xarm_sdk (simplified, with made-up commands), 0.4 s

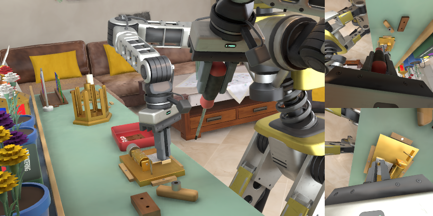R 350 5 37, 0 0 -100, 84 54 0, 12. L 328 225 241, -1 -53 -85, 97 -21 13, 29. Base. Camera 648 797 388, -35 -90 -27, -92 38 -9
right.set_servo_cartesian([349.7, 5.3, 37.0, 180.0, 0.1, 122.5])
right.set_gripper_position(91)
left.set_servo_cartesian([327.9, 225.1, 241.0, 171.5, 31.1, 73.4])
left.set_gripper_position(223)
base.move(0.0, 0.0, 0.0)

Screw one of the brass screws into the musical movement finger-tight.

right.set_servo_cartesian([349.8, 5.5, 37.0, 179.9, 0.1, 173.7])
left.set_servo_cartesian([327.6, 225.0, 241.1, 171.5, 31.2, 73.3])
left.set_gripper_position(145)
base.move(-0.2, 0.0, 0.0)
